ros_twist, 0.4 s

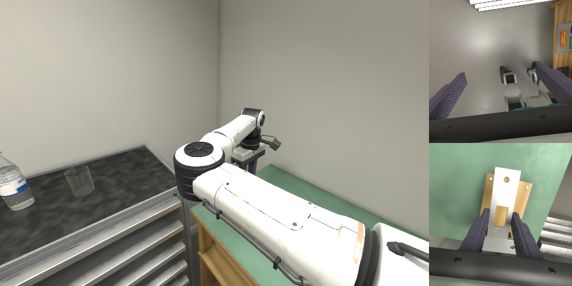R 472 -487 137, 0 0 -100, -6 100 0, 39. L 409 163 319, 0 0 -100, 0 -100 0, 128. Base. Head -40 25. Camera 141 -59 560, 70 -58 -42, -64 -77 0

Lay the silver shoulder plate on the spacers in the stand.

right_twist: {linear: {x: 0.076, y: 0.025, z: -0.052}, angular: {x: 0.01, y: 0.01, z: -0.15}}
right_gripper: {position: 0.000}
left_twist: {linear: {x: 0.000, y: 0.000, z: 0.000}, angular: {x: 0.00, y: 0.00, z: 0.00}}
left_gripper: {position: 0.128}
cmd_vel: {linear: {x: 0.000, y: 0.000}, angular: {z: 0.000}}
head: {pan: 0.00, tilt: 0.00}
